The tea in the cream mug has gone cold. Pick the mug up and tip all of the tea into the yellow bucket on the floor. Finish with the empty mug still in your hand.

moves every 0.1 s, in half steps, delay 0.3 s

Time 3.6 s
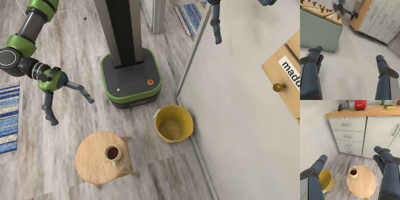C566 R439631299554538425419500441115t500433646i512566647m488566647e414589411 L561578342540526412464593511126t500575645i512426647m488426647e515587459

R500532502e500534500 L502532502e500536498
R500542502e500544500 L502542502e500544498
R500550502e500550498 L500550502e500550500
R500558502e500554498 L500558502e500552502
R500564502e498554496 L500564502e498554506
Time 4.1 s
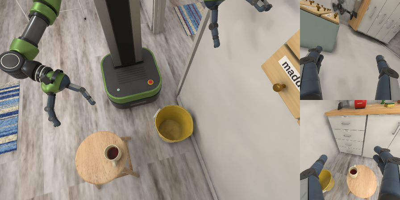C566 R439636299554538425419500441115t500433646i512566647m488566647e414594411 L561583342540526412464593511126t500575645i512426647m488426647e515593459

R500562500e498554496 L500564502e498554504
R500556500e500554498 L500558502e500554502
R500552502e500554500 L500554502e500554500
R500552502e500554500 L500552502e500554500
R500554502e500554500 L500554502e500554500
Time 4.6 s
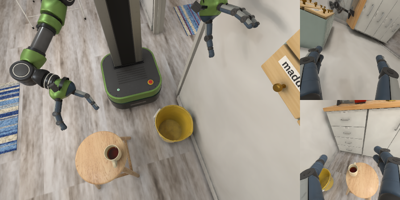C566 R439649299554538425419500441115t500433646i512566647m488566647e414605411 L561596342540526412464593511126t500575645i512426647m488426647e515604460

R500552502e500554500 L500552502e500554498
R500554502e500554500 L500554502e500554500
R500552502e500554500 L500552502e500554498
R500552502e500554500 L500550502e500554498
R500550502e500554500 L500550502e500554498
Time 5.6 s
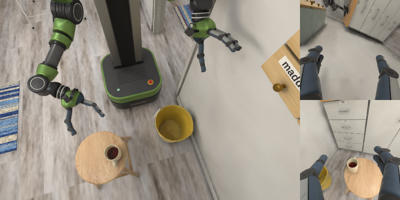C566 R439671299554538425419500441115t500433646i512566647m488566647e414627411 L561618342540526412464593511126t500575645i512426647m488426647e515626460

R500550502e500554500 L500550502e500554498
R500554500e500554498 L500554502e500554500
R500552500e500554500 L500554502e500554500
R500554500e500554498 L500556502e500554500
R500552502e500554500 L500552502e500554498
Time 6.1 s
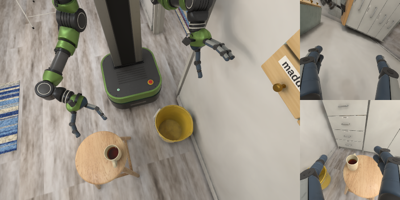C566 R439682299554538425419500441115t500433646i512566647m488566647e414638411 L561629342540526412464593511126t500575645i512426647m488426647e515637460

R500554502e500554500 L500552502e500554500
R500550502e500554500 L500550502e500554498
R500550502e500554500 L500550502e500554498
R500552502e500554500 L500554502e500554500
R500554502e500554500 L500554502e500554500
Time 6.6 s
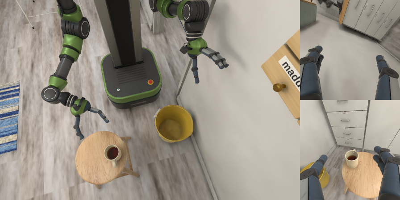C566 R439693299554538425419500441115t500433646i512566647m488566647e414649411 L561640342540526412464593511126t500575645i512426647m488426647e515648460

R500554502e500554500 L500554502e500554500
R500552500e500554500 L500552502e500554498
R500552500e500554500 L500552502e500554498
R500550500e500554500 L500552502e500554498
R500552502e500554500 L500552502e500554498
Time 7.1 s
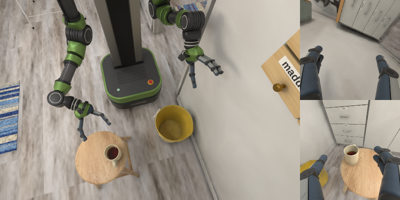C566 R439704299554538425419500441115t500433646i512566647m488566647e414660411 L561651342540526412464593511126t500575645i512426647m488426647e515659460

R500550502e500554500 L500550502e502554498
R500544502e500554502 L500544502e502556494
R500536502e500550502 L500536502e503552492
R500526502e500538502 L500526502e502538494
R500516500e500522500 L500516502e502524496
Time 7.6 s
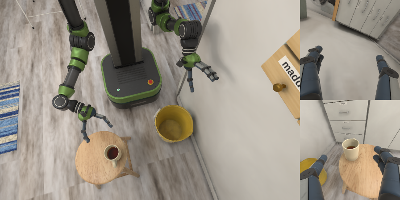C566 R439715299554538425419500441115t500433646i512566647m488566647e414671411 L561662342540526412464593511126t500575645i512426647m488426647e515670460

hold
R500504502 L500504502
R500502502
hold
hold
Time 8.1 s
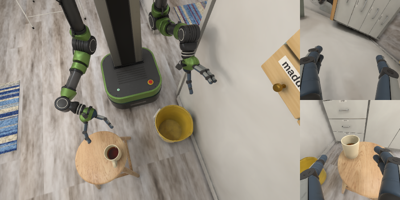C566 R439718299554538425419500441115t500433646i512566647m488566647e414676411 L561665342540526412464593511126t500575645i512426647m488426647e515675459

hold
R504504494t500504500i500495500m500495500
R509512485
R518524469t500504500i500495500m500495500
R530536454t500504500i500496500m500496500
R541550439t500502500i500500499m500500499
R548558430t500505501i500496501m500496501
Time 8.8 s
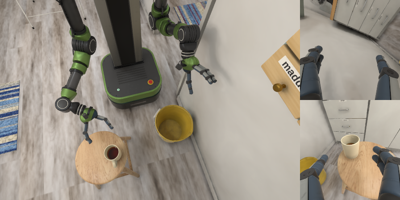C566 R439719297554538425419500441107t500437646i512561647m488561647e413676409 L561665342540526412464593511126t500575645i512426647m488426647e515675459

R552558428t500502500i500498500m500498500
R550554432t500504500i500495501m500495501
R545542441t500500499i500500499m500500499
R536532451i500501500m500501500
R527522464
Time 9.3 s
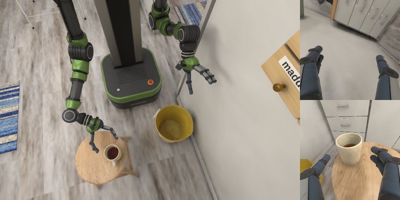C566 R448730284555537425419500441098t500442646i512557647m488557647e412673392 L561665342540526412464593511126t500575645i512426647m488426647e515675459

R518514477t500499500
R509506489
hold
hold
hold
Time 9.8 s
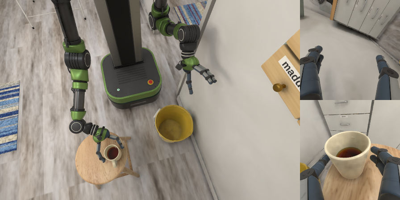C566 R454736275555537425419500441099t500442645i512558647m488558647e413669380 L561665342540526412464593511126t500575645i512426647m488426647e515675459

Rt500504500i500496500m500496500
Rt500505500
Rt500505500i500496500m500496500
Rt500505500i500495500m500495500
Rt500505500i500495500m500495500
Rt500505500i500495500m500495500
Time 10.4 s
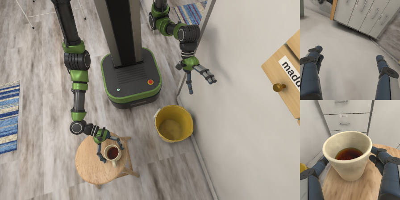C566 R455736275554538425419500441092t500446646i512554647m488554647e413669379 L561665342540526412464593511126t500575645i512426647m488426647e515675459

Rt500505500i500495500m500495500
Rt500505500i500495500m500495500
Rt500505500i500495500m500495500
Rt500499500i500495500m500495500
R500498500t500499500i500495500m500495500
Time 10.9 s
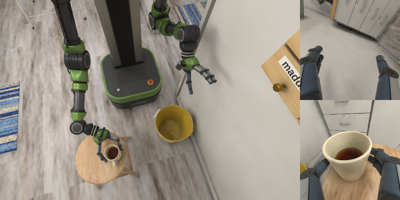C566 R455736275555538425419500441078t500452646i512547647m488547647e413669379 L561665342540526412464593511126t500575645i512426647m488426647e515675459

Ri500495500m500495500
Ri500499500m500501500
Rt500510500i500494500m500494500
Rt500521498i500487499m500486499
Rt500528495i500480497m500479497
Ri500480497
R500490502t500527495i500477496m500477496
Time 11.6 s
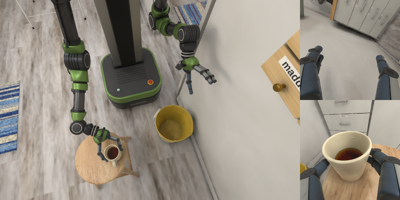C566 R455736275554538425419500441072t500453646i512542647m488543647e413669379 L561665342540526412464593511126t500575645i512426647m488426647e515675459

R500478502
R506454504
R515432507498498500500
R539410519498494500500
R564404533498490500500
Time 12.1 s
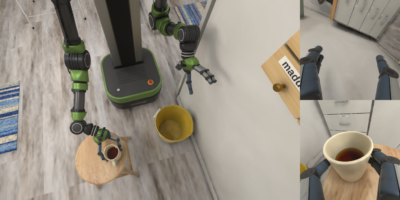C566 R455735275554538425419500441069t500456645i512542647m488542647e413670382 L561665342540526412464593511126t500575645i512426647m488426647e515675459

R596418552500486500500
R623442566500482498500
R642466577500480498500
R648482584498478498500
R650492588498476500500
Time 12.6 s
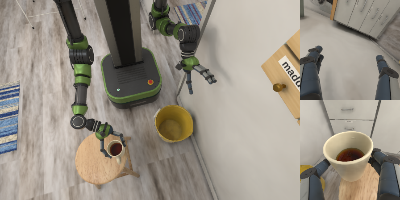C566 R467719281558538428422500437069t500456645i512542647m488542647e416674393 L561665342540526412464593511126t500575645i512426647m488426647e515675459

R647496590498476500500
R647498594500476500500
R645502596500476498500
R635528593500478498500
R624560586498480498500
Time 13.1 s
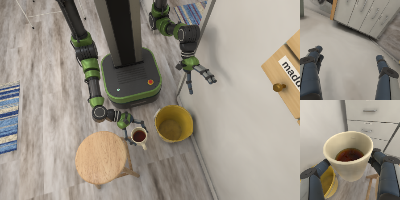C566 R497716298569538438433500426069t500456645i512542647m488542647e421675399 L561665342540526412464593511126t500575645i512426647m488426647e515675459

R606584577500482500500
R591594567500484500500
R576582558500486500500
R562564549500490500500
R547540538500492500500
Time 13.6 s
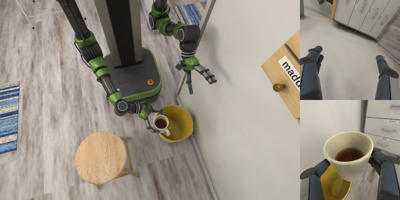C566 R524726315577537448444500417069t500456645i512542647m488542647e428673396 L561665342540526412464593511126t500575645i512426647m488426647e515675459

R532522527500494500500
R519508516
hold
hold
R500496502
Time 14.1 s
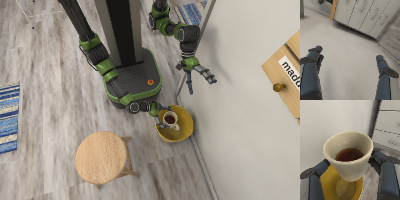C566 R535737324580537453449500414069t500456645i512542647m488542647e435671391 L561665342540526412464593511126t500575645i512426647m488426647e515675459

hold
hold
R498500502 L498502502
R498510500e500514500 L498512502e500514498
R498524500e500530500 L498528502e502530498
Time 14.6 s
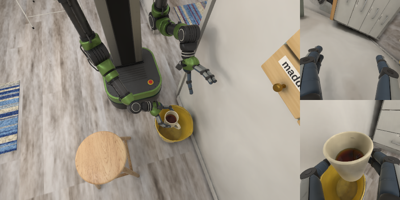C566 R536737324580537454450500413069t500456645i512542647m488542647e435671391 L561665342540526412464593511126t500575645i512426647m488426647e515675459

R498542500e500544500 L500544500e500546498
R500556502e504550494 L500558500e500552502
R500564502e507550492 L500564500e498554504
R500560502e504552494 L498562502e500554504
R498554500e502554498 L498556502e500554500
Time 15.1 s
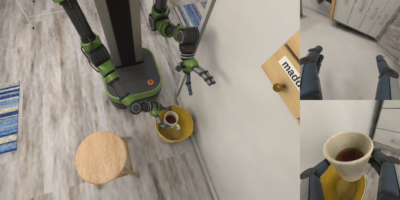C566 R536742324580537454450500413069t500456645i512542647m488542647e435676391 L561671342540526412464593511126t500575645i512426647m488426647e515681459

R498552500e500554500 L498552502e500554498
R498550500e498556502 L498550502e500556498
R500552502e500556502 L500552502e500556498
R500552502e498556502 L500552502e500556498
R500552502e500556502 L500554502e500556498
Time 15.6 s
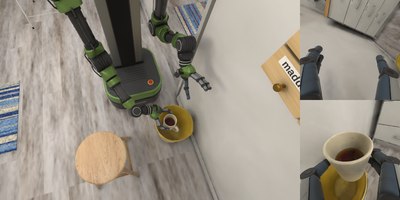C566 R536755324580537454450500413069t500456645i512542647m488542647e436687390 L561683342540526412464593511126t500575645i512426647m488426647e515692460

R498552500e498556502 L498554502e502556498
R498546500e496558506 L498548502e502558494
R498534500e491554509 L498534500e505552490
L498518500
hold
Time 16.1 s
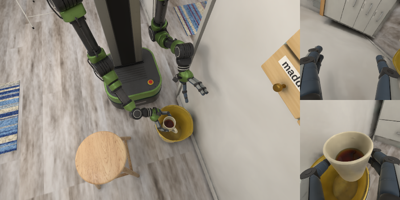C566 R536766324580537454450500413069t500456645i512542647m488542647e436699390 L561694342540526412464593511126t500575645i512426647m488426647e515703460

hold
L500500502
hold
hold
R500496502498500502500
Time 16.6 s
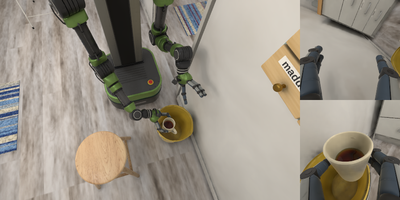C566 R536770324580537454450500413069t500456645i512542647m488542647e435703391 L561698342540526412464593511126t500575645i512426647m488426647e515708459

R498496500496500504500
R496492498491500509500
R492488495482500519500
R491482493472500528500
R487476491463500537500
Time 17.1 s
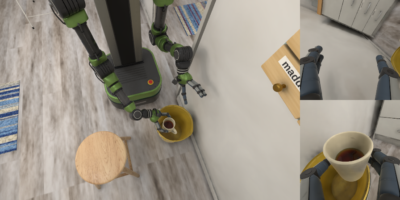C566 R536770324580538453450498413069t500456645i512542647m488542647e434704392 L561698342540526412464593511126t500575645i512426647m488426647e515708459

R487472487455500543500
R487476487452500546500
R489482489450500548500
R491488493454500547500
R494492496456500543500
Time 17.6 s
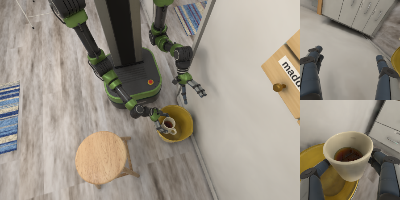C566 R533767322571544444454468417069t500456645i512542647m488542647e431706398 L561698342540526412464593511126t500575645i512426647m488426647e515708459

R496496498461502537500
R498500500463500535500
R500500502465500533500
R502498502467500532500
R504498504467500532500
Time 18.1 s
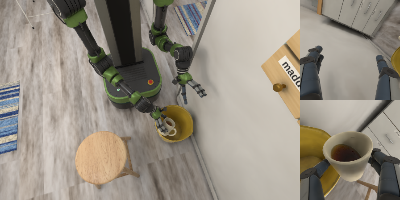C566 R532765321557544431470432433069t500456645i512542647m488542647e431706402 L561698342540526412464593511126t500575645i512426647m488426647e515708459

R504496504467500532500
R506494506467500532500
R506492506468500530500
R507490509468500530500
R507488509469502532500
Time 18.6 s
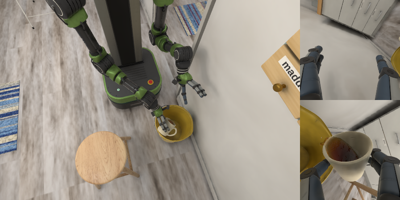C566 R532766321548539421488414451069t500455645i512541647m488542647e435706402 L561698342540526412464593511126t500575645i512426647m488426647e515708459

R509482511469502532500
R509478511467500532500
R509480513467500532500
R509480513467500532500
R511480513467500532500
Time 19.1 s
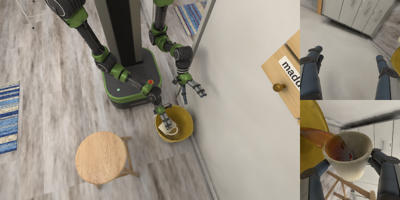C566 R534764322540530413508405471069t500455645i512541647m488542647e440704403 L561698342540526412464593511126t500575645i512426647m488426647e515708459

R511482513469500532500
R513484513470500530500
R513486515470500528500
R513488513474500524500
R509490511478502520500
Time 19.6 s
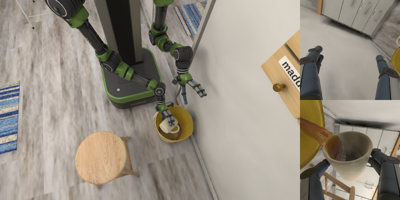C566 R536760324535518408530405493069t500455645i512541647m488542647e447702403 L561698342540526412464593511126t500575645i512426647m488426647e515708459

R507492509483502517500
R504494506
R502494504494500506500
hold
hold
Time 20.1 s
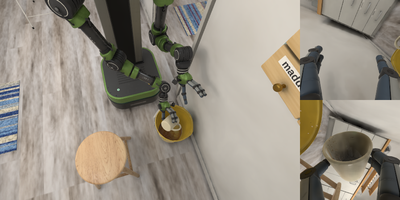C566 R538758326532508406545411508069t500455645i512541647m488542647e454699403 L561698342540526412464593511126t500575645i512426647m488426647e515708459

hold
R496500498504500496500
R492502495511500489500
R487508489524500476500
R483512485537500465500
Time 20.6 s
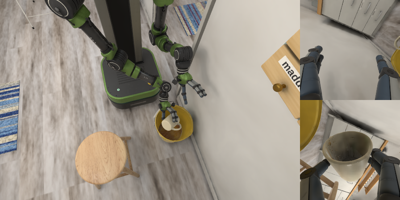C566 R538758327532507406546412510069t500455645i512541647m488542647e455699403 L561698342540526412464593511126t500575645i512426647m488426647e515708459

R477518480548500452500
R476522478557500444500
R477524480561500439500
R479522480561500437500
R483514485561500435500
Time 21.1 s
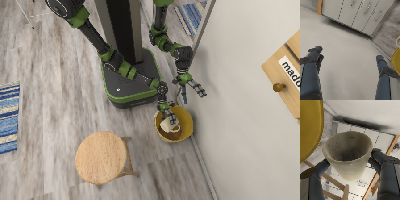C566 R535761324535521409526404488069t500455645i512541647m488542647e444703403 L561698342540526412464593511126t500575645i512426647m488426647e515708459

R487504487561500435500
R491496491563500435500
R494490496563500435500
R500490498563500433500
R504494502563500435500
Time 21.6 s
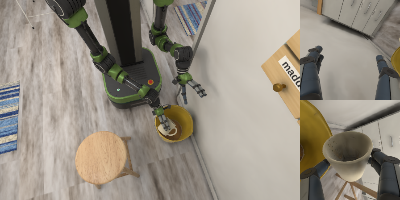C566 R532766321548541422485416447069t500455645i512541647m488542647e433706402 L561698342540526412464593511126t500575645i512426647m488426647e515708459

R508504507561500435500
R509512511559500438500
R511516511553500444500
R511518511544500453500
R509512509533500464500
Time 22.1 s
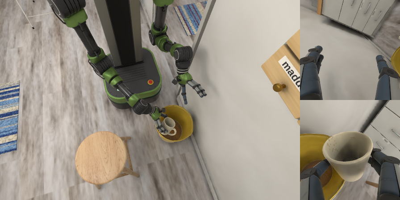C566 R533766322568545442456462419069t500456645i512541647m488542647e431706398 L561698342540526412464593511126t500575645i512426647m488426647e515708459

R506508506522500476500
hold
hold
R500498500502500498500
hold
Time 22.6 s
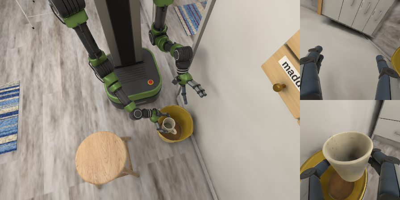C566 R535770324580538453450497413069t500456645i512541647m488542647e435703391 L561698342540526412464593511126t500575645i512426647m488426647e515708459

hold
hold
hold
hold
hold
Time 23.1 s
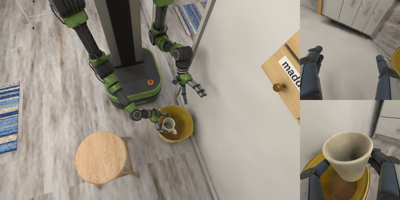C566 R535770324580538454450500413069t500456645i512541647m488542647e435703391 L561698342540526412464593511126t500575645i512426647m488426647e515708459

R498496500
hold
hold
hold
hold
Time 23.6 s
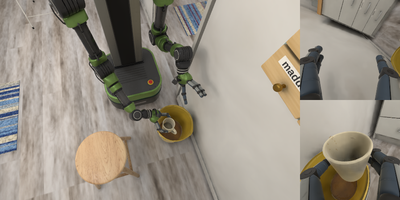C566 R535770324580538454450500413069t500456645i512541647m488542647e435703391 L561698342540526412464593511126t500575645i512426647m488426647e515708459

hold
hold
hold
hold
hold
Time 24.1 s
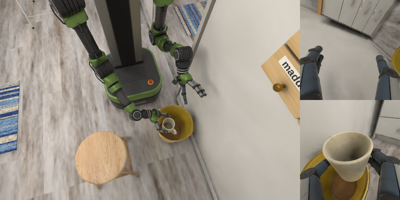C566 R535770324580538454450500413069t500456645i512541647m488542647e435703391 L561698342540526412464593511126t500575645i512426647m488426647e515708459

hold
hold
hold
hold
hold
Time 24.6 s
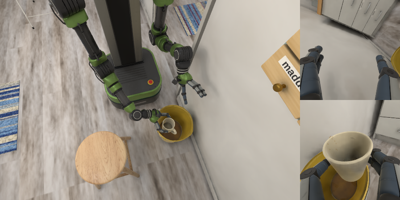C566 R535770324580538454450500413069t500456645i512541647m488542647e435703391 L561698342540526412464593511126t500575645i512426647m488426647e515708459

hold
hold
hold
hold
hold
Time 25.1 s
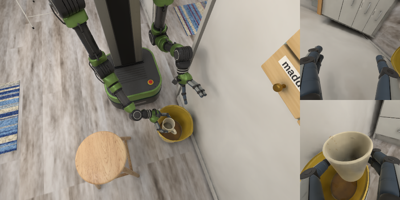C566 R535770324580538454450500413069t500456645i512541647m488542647e435703391 L561698342540526412464593511126t500575645i512426647m488426647e515708459

hold
hold
hold
hold
hold
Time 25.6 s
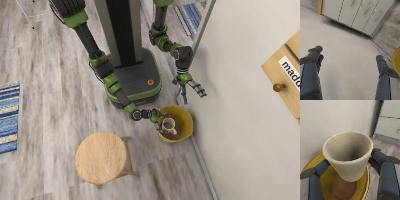C566 R535770324580538454450500413069t500456645i512541647m488542647e435703391 L561698342540526412464593511126t500575645i512426647m488426647e515708459

hold
hold
hold
hold
hold
hold
hold
hold
hold
hold
hold
hold
hold
hold
hold
hold
hold
hold
hold
hold
hold
hold
hold
hold
hold
hold
hold
hold
hold
hold
hold
hold
hold
hold
hold
hold
hold
hold
hold
hold
hold
hold
hold
hold
hold
hold
hold
hold
hold
hold
hold
hold
hold
Rt500526497
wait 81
done
